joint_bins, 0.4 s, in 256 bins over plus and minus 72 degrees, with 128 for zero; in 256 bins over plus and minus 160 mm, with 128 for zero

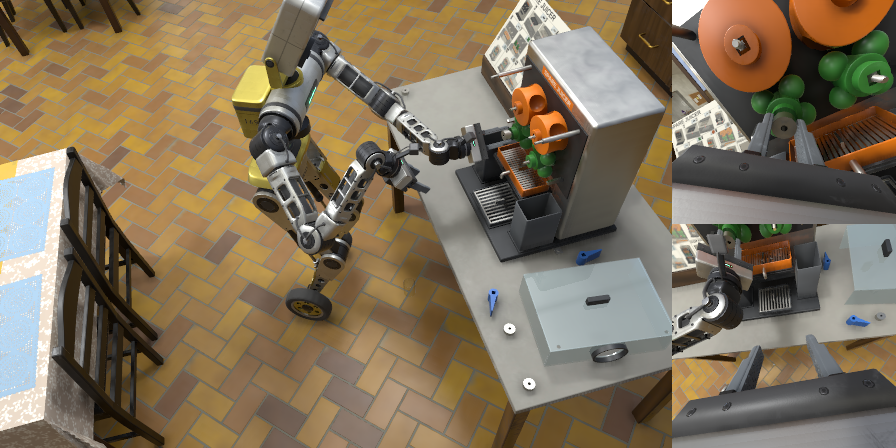R joints 46 42 -14 118 66 -100 9, 480 -214 337, 54 36 -76, 56 -83 0, 60. L joints 57 -12 -52 47 -52 -75 44, 691 48 284, 87 49 -1, 37 -67 -65, 30. Torso joints 407. Base. Camera 668 -1230 1538, -25 55 -80, 96 26 -12

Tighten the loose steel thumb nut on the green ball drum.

128 128 128 128 128 128 128 139 132 131 117 128 138 124 43 0 128 128 128 128
